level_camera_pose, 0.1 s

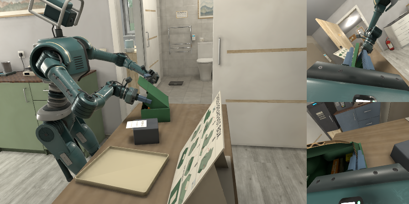R -48 404 1244, 92 38 -4, -7 5 -100, 2. L -78 325 1440, -27 -22 -94, -67 74 2, 26. Base. Camera 522, -2 31 95, 100 6 0
R488601561592538496493505400002 L481581610473478406433574502026 B500500500

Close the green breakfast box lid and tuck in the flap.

R488601561592538495493505400000 L480582610473478406433574502026
